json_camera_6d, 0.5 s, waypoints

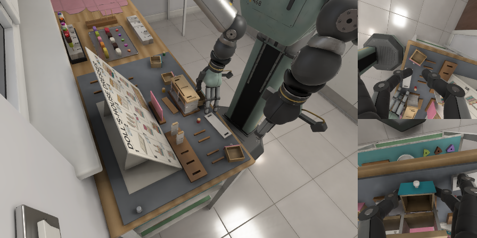R 99 -95 848, -26 65 72, 40 75 -53, 51, tips 0 -35 145, 23 79 145, 0 33 146, -23 82 144. L 240 35 556, -5 58 81, -76 50 -41, 16, tips 0 17 145, 23 -103 129, 0 -16 147, -23 -103 129. Base. Camera 1471, 5 -58 -81
{"right": {"position": [0.099, -0.095, 0.848], "rotation": [0.881, -0.150, 0.449, 0.398, 0.748, -0.531], "gripper": 0.051, "thumb": [0.000, -0.035, 0.145], "index": [0.023, 0.079, 0.145], "middle": [0.000, 0.033, 0.146], "ring": [-0.023, 0.082, 0.144]}, "left": {"position": [0.240, 0.035, 0.556], "rotation": [0.647, 0.638, -0.419, -0.761, 0.503, -0.409], "gripper": 0.016, "thumb": [0.000, 0.017, 0.145], "index": [0.023, -0.103, 0.129], "middle": [0.000, -0.016, 0.147], "ring": [-0.023, -0.103, 0.129]}, "base": [0.000, 0.000, 0.000]}

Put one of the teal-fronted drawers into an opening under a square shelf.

{"right": {"position": [0.096, -0.095, 0.847], "rotation": [0.877, -0.163, 0.452, 0.409, 0.747, -0.524], "gripper": 0.037, "thumb": [0.000, -0.024, 0.143], "index": [0.023, 0.080, 0.144], "middle": [0.000, 0.017, 0.143], "ring": [-0.023, 0.083, 0.143]}, "left": {"position": [0.240, 0.035, 0.556], "rotation": [0.646, 0.638, -0.419, -0.761, 0.503, -0.409], "gripper": 0.016, "thumb": [0.000, 0.017, 0.145], "index": [0.023, -0.104, 0.129], "middle": [0.000, -0.016, 0.147], "ring": [-0.023, -0.102, 0.130]}, "base": [0.000, 0.000, 0.000]}
